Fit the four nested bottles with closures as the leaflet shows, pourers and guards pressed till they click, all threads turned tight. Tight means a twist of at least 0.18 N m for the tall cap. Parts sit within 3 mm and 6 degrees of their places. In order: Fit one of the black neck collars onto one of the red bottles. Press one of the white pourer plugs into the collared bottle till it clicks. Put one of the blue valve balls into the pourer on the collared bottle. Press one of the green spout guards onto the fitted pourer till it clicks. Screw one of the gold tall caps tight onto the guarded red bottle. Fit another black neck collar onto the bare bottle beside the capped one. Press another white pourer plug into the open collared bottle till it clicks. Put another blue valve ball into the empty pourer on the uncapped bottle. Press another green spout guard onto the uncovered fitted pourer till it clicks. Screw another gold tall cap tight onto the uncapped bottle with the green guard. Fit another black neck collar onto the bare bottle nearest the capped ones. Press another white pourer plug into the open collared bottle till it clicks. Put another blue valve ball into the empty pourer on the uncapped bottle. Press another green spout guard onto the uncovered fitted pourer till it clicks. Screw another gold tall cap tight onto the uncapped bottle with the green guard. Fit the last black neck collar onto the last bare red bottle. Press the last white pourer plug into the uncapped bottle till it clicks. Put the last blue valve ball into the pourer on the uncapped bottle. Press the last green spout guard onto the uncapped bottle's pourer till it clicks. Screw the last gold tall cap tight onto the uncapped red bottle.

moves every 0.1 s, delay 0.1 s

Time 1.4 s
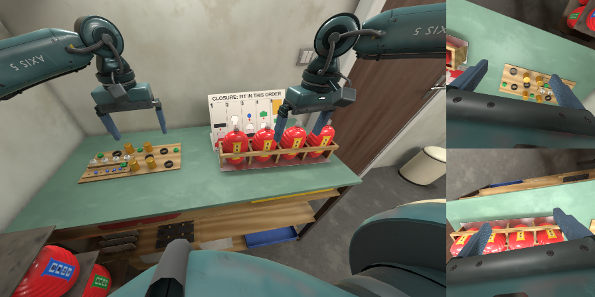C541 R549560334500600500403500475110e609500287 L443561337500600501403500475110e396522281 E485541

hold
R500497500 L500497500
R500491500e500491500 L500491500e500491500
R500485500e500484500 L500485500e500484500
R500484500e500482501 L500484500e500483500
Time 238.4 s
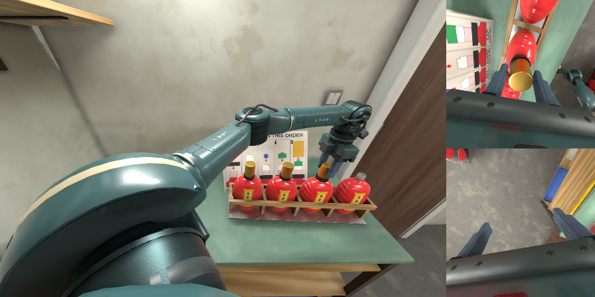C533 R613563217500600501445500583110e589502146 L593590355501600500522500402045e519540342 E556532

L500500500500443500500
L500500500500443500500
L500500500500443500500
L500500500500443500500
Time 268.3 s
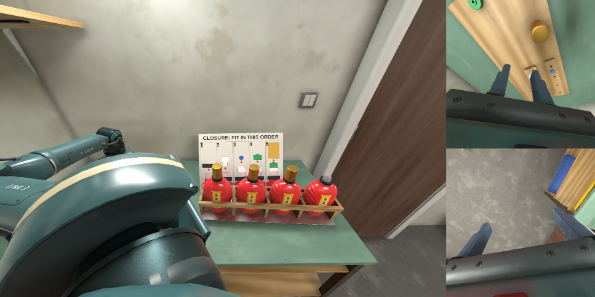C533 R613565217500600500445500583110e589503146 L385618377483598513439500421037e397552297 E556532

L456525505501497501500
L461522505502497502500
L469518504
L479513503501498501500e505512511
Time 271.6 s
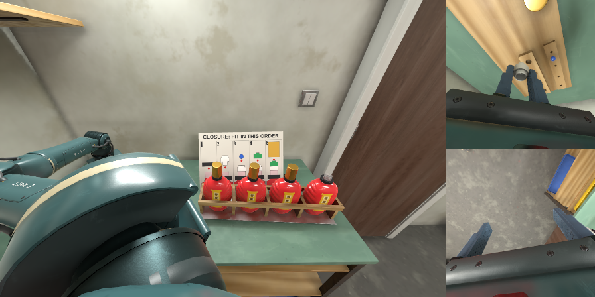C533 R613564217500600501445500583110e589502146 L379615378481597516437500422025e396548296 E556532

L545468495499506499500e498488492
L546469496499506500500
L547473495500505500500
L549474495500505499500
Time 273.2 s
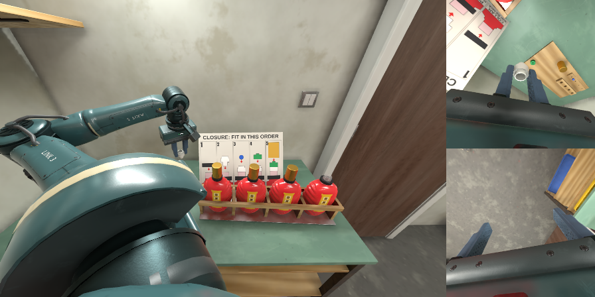C533 R614564217500600500445500583110e589502146 L465579369487597521416500446025e407539322 E556532

L554491494500506500500
L555491494500506499500
L555492494500505499500
L555493494500505500500
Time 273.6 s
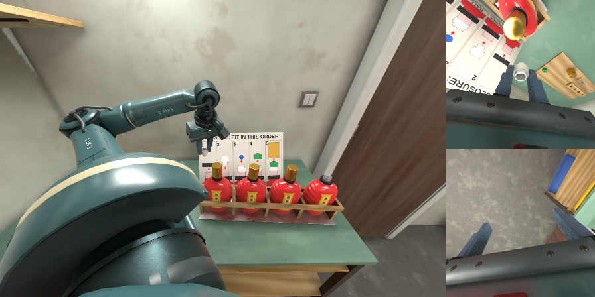C533 R613564217500600500445500583110e589502146 L488575366489597522412500453025e423540340 E556532

L555494495500506500500
L555495494500506500500
L555496494500505500500
L556496494500505499500
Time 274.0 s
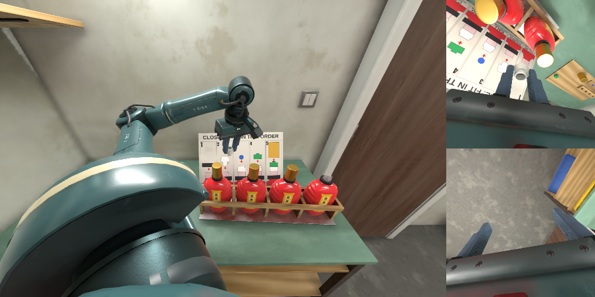C533 R613564217500600500445500583110e589502146 L511573364490597522408500460025e446543353 E556532

L556497494500506499500e555500515
Re499499500 L555499494500506500500e552493509
Re499500500 L555500494500506500500e549486505
L556500494500505499500e547480501
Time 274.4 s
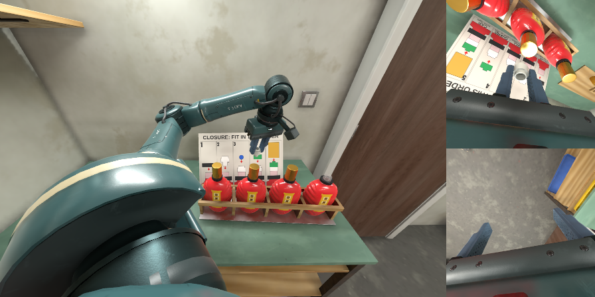C533 R613564217500600500445500583110e589502146 L535572361492597522405499468025e468541358 E556532

L556501493500505499500e547476497
L555503493500506499500e544476494
L555504494501506499500e546479490
L555506495500506499500
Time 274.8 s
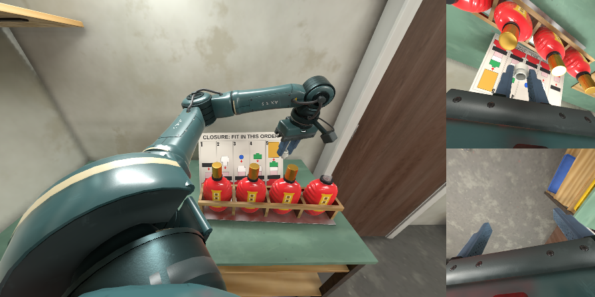C533 R613564217500600500445500583110e589502146 L555573359494597523403500474025e483534356 E556532

L556508494500506499500
L555510494500506499500
L554512494500506500500
L552515495500505500500
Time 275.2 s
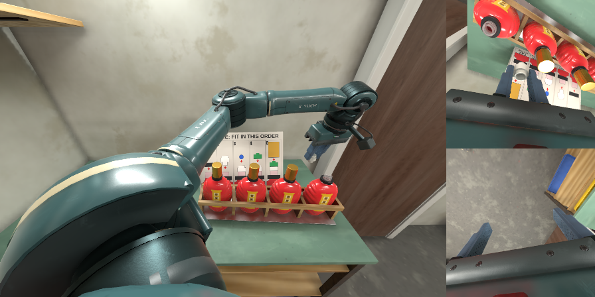C533 R613564217500600500445500583110e589502146 L582576356496597524401500483025e510531347 E556532

L545515495500504499500
L534515496500504499500
L518513499
L506512500
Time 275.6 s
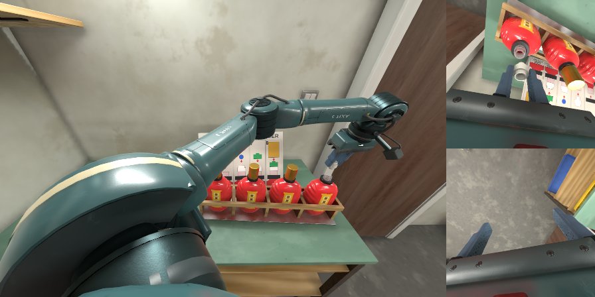C533 R613564217500600501445500583110e589502146 L596581354497597524401500488025e523534338 E556532

L500507501
hold
hold
hold
L500501500
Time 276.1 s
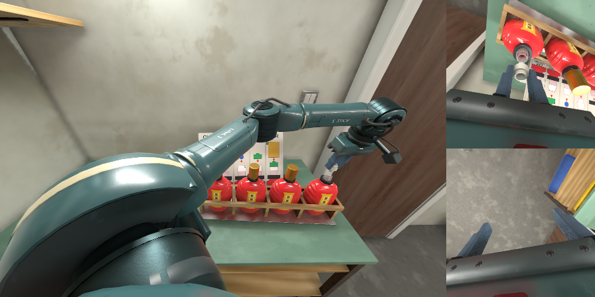C533 R613564217500600501445500583110e589502146 L596583354497597524401500488025e523535338 E556532

L500504500
L500506499
L500506499
L500505500
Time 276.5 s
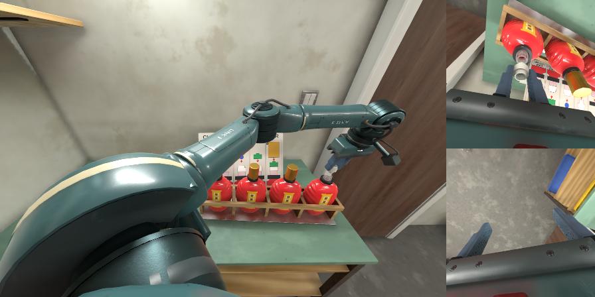C533 R613564217500600501445500583110e589502146 L596585354497597524401500488025e523536338 E556532

L500505500
L500506500
L500506500
L500506501
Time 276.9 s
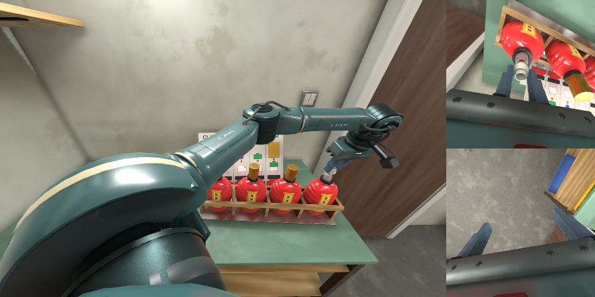C533 R613564217500600501445500583110e589502146 L596587354497597524401500488025e523537339 E556532

L500505500
L500505500
L500505500
L500506500
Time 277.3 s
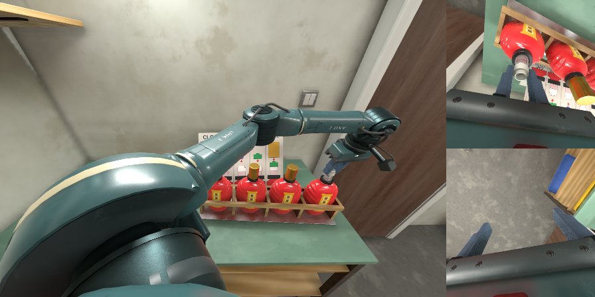C533 R613564217500600501445500583110e589502146 L596589354497597524401500488025e523538339 E556532

L500506500
L500505500
hold
L500500500
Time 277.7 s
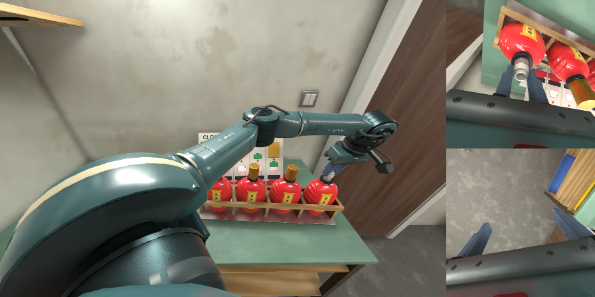C533 R613564217500600501445500583110e589502146 L596591354497597524401500488025e523539339 E556532

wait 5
L500500500500500500512
hold
hold
hold
L500500500499500500500
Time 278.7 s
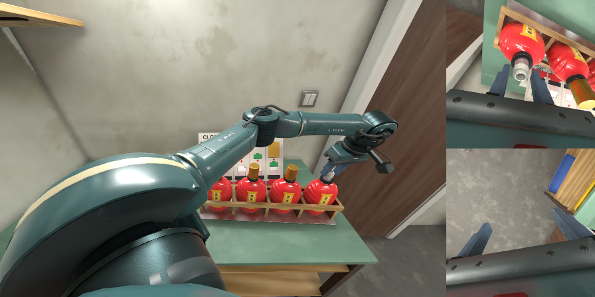C533 R613564217500600501445500583110e589502146 L596591354497597524401500488037e523539339 E556532

L500497499493500499500
L500495498487500498500
L500493499484500498500
L500494499485500498500
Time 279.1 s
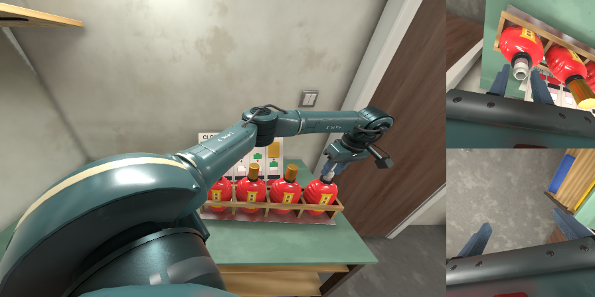C533 R613564217500600501445500583110e589502146 L596590354499599512401500488037e522539339 E556532

L500496498490500499500
hold
hold
L500500500500500500476
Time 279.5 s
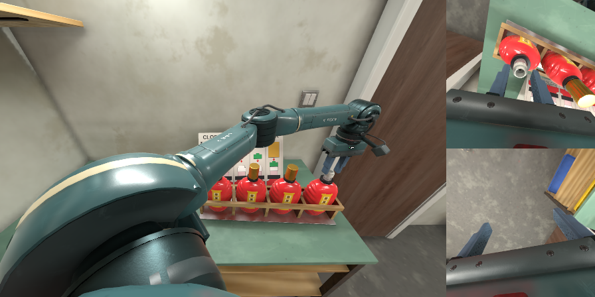C533 R613564217500600501445500583110e589502146 L596588353500600500401500488037e523539339 E556532

hold
hold
hold
hold
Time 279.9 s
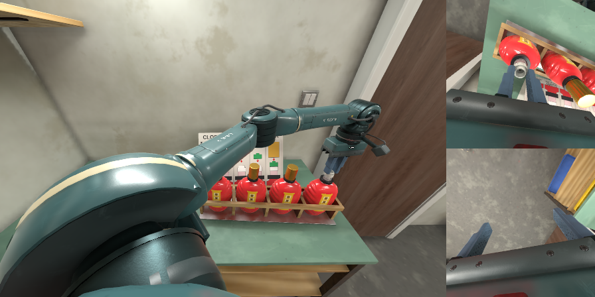C533 R613564217500600501445500583110e589502146 L596588353500600500401500488019e523539339 E556532

hold
L500500500500500500494
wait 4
L500501500
L500504500
L500507500
L500510500
L500513501500500500500
L500516501
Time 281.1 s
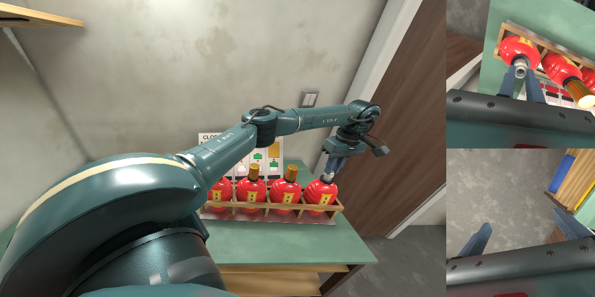C533 R614564217501600501445500583110e589502146 L597589353501600500401501488019e523540339 E556532

L500517501
L500518500
L500520500
L500521501
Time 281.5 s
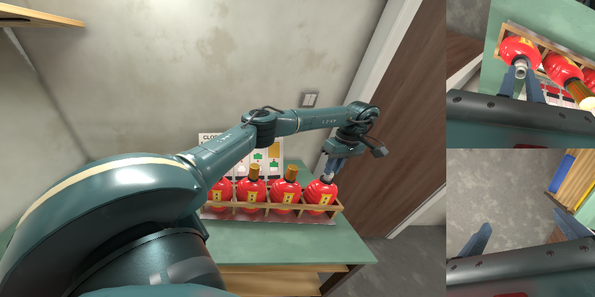C533 R614564217501600501445500583110e590502146 L597589354502600501401502488019e523540340 E556532

L500522501
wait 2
L500513501
L500505501499500501510
L500503500500500501506
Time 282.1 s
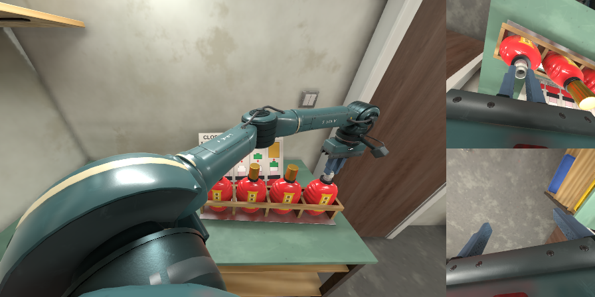C533 R614564217500600501445500583110e589502146 L597589353501600500401501488021e523540339 E556532

L499503500
hold
L499502501
L500495501
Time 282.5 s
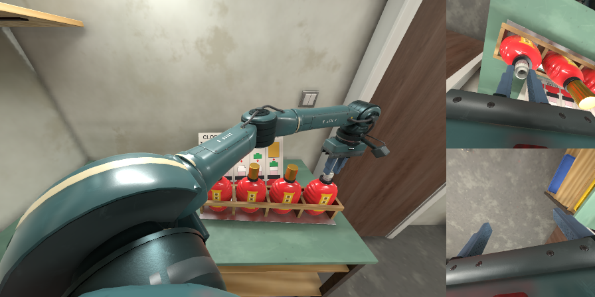C533 R614564217500600501445500583110e589502146 L596589353501600501401501488025e522540339 E556532

L497487500
L483477501500499500500
L468472502500498500500
L455475502499496500500
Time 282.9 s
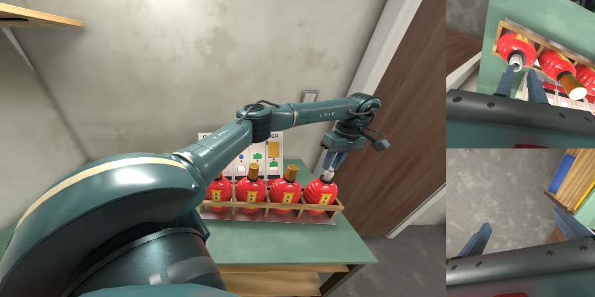C533 R613564217500600501445500583110e589502146 L592582354501600501401501487025e519537341 E556532

L449481502499496500500
L445487502500495500500
L443490502500495501500
L443494502499495501500
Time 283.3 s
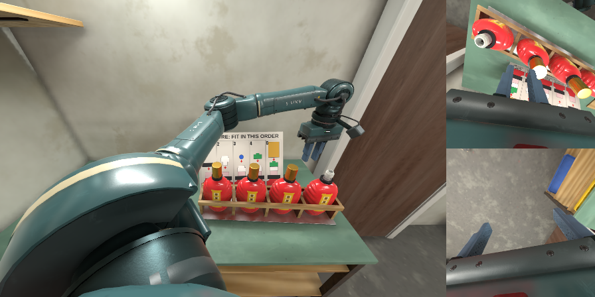C533 R613564217500600501445500583110e589502146 L568574354501600501402501480025e493535354 E556532

L443497503499495501500
L444499502499495500500
L443500502500495501500
L443502502500495501500
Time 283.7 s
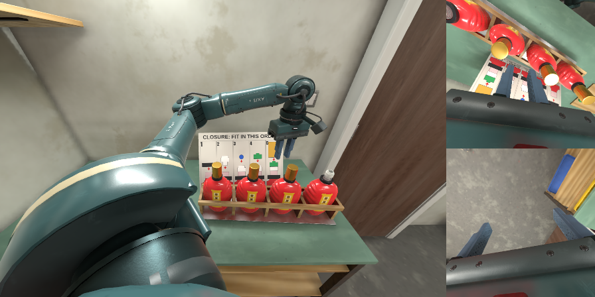C533 R613564217500600501445500583110e589502146 L544574356501600501404501473025e470537357 E556532

L443504502499495501500
L443505502499496501500
L443506503500496501500
L444507502500495500500
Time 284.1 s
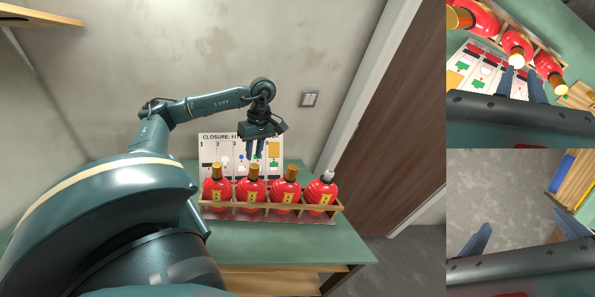C533 R613564217500600501445500583110e589502146 L520575357501600501406501467025e447540353 E556532

L445508502499495500500
L445509502499495501500
L444509503500495501500
Re500500500 L444510503500495500500e454509464
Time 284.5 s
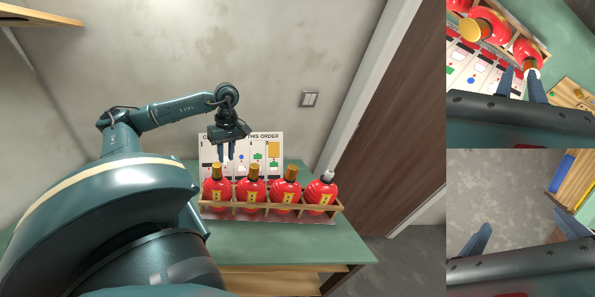C533 R613564217500600501445500583110e589502146 L496579357501600500408501460025e425542342 E556532

L445511502500495500500e459511461
L446512502500496500500e463509459
L446513502500496501500e464499455
L445513502500495501500
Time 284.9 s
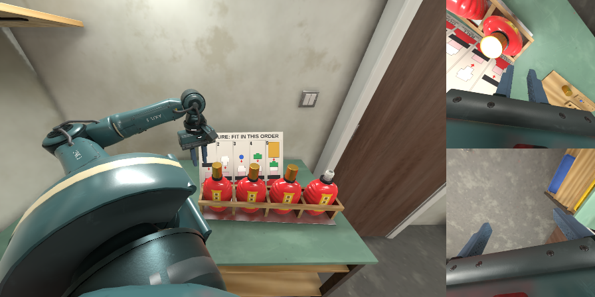C533 R613564217500600501445500583110e589502146 L473584358501600500411501454025e408545324 E556532

L445513502500495501500
L445514503500495500500
L446515503500495500500e485504461
L447516502500495501500e487505462
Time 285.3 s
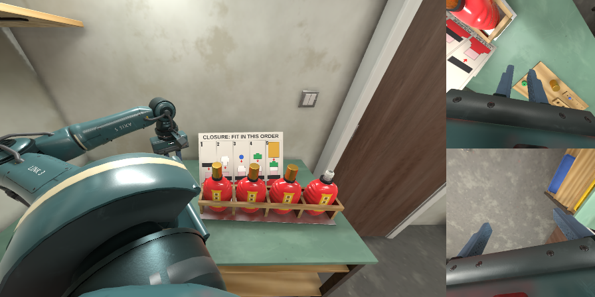C533 R613564217500600501445500583110e589502146 L450590359501600500415501448025e399545305 E556532

L447517502500495501500e491504467
L447518502500495500500e493504469
L447519503500496500500e495504474
L448519503500496501500e497505480
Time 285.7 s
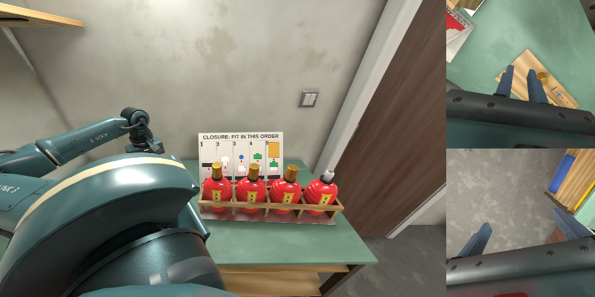C533 R614564217500600501445500583110e589502146 L428598360501600500419501442025e396548292 E556532

L448520502500495501500
L448520502500495500500
L448521502500495500500
L449523502500495501500e500507495
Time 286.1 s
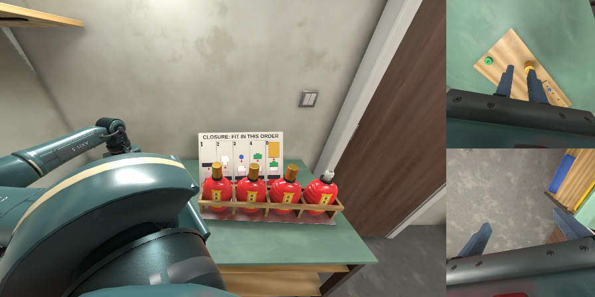C533 R613564217500600501445500583110e589502146 L406607361501600500423501436025e395549287 E556532

L450523503501495501500e501511499
L449524503501495500500e502512503
L450525502500495500500e502509509
L451527502500496501500e503511512
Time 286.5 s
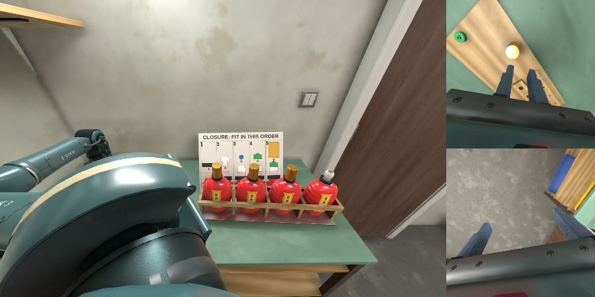C533 R614564217500600501445500583110e589502146 L384617362501600500428501431025e396554288 E556532

L452527503500496501500
L456526503500495501500
L461524503500495501500
L470519503501496501500
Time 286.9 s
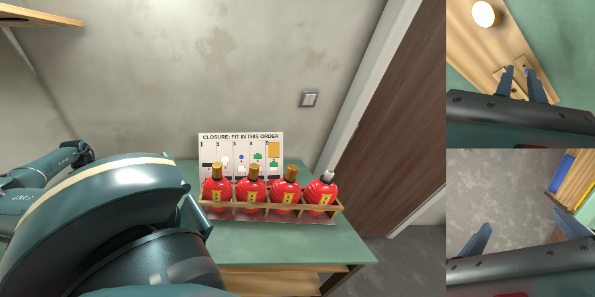C533 R614564217500600501445500583110e589502146 L365628362501600499432500426025e398558297 E556532

L479513502
L489507502500499500500
L496502501500499500500
hold
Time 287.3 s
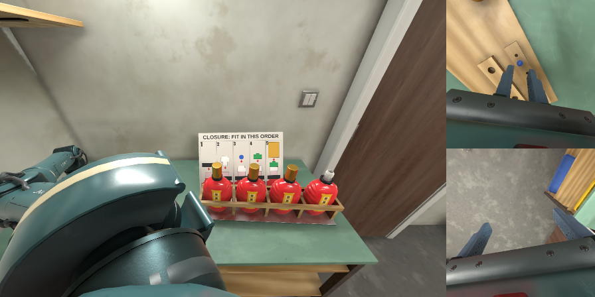C533 R613564217500600501445500583110e589502146 L360632363501600500434501425025e400560302 E556532

hold
L500509500
L500519500
L501522501
